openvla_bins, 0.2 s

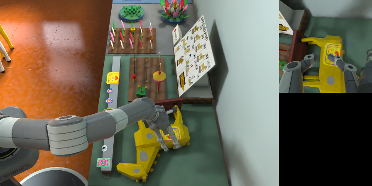R 137 151 1303, 45 32 83, 16 89 -43, 29, tips 0 -36 176, 30 124 158, 0 17 178, -30 124 157. Base. Camera 1266, -1 -63 -78

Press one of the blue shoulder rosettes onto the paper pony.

110 103 123 109 125 107 29 128 134 128 128 128 128 128 128 128 128 128 128 128 128 128
